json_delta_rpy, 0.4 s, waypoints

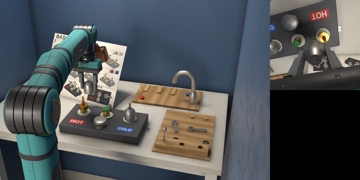R 598 111 174, 0 0 -100, -4 100 0, 47. Camera -546 -460 837, 84 27 -47, 31 -95 0

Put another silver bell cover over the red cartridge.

{"arm": {"position": {"x": -2.4, "y": 33.7, "z": -12.7}, "rotation": {"roll": 0.5, "pitch": 0.0, "yaw": 0.0}, "grip": 0.33}}
